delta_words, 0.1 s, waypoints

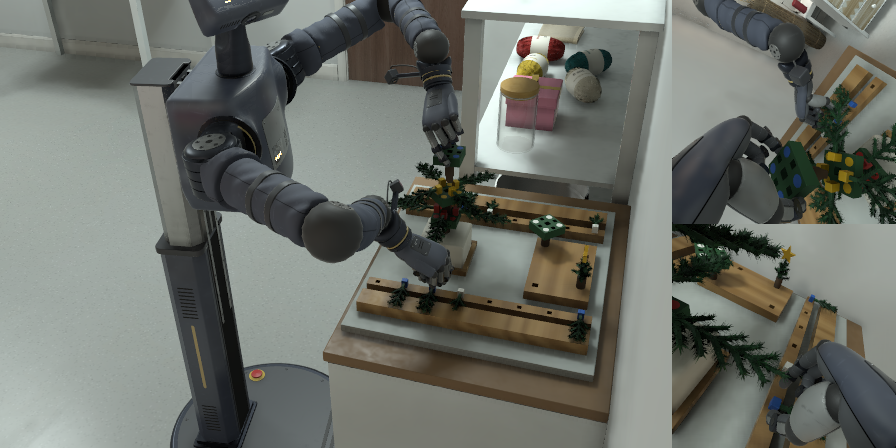R 146 1023 1294, 10 96 26, 94 0 -34, 16, tips 15 25 124, 15 69 126, 6 43 74, -10 40 66, -21 39 59. L 192 813 1442, 39 91 -14, 34 0 94, 34, tips 15 -13 124, 15 -80 126, 7 -45 63, -10 -42 56, -22 -41 51. Base. Camera 1100, -3 56 83, 100 5 0

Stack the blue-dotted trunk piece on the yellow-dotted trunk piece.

R right 1 open 1t500499500i500500500m500500500r500501499l500500499 L left 4 down 18 tipaway 0 close 14t500488499i501512499m500500500r500501501l501501501 B500500500
